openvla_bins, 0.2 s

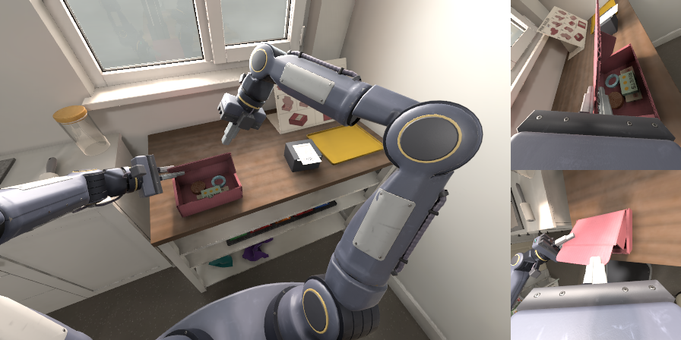R -81 -86 549, -51 63 59, 81 11 57, 0. L -241 3 613, 64 -16 75, 24 97 0, 7. Base. Head -18 47. Camera 1357, 0 -68 -73

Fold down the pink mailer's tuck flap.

100 139 120 130 133 122 0 128 129 128 131 127 128 0 128 128 128 128 128
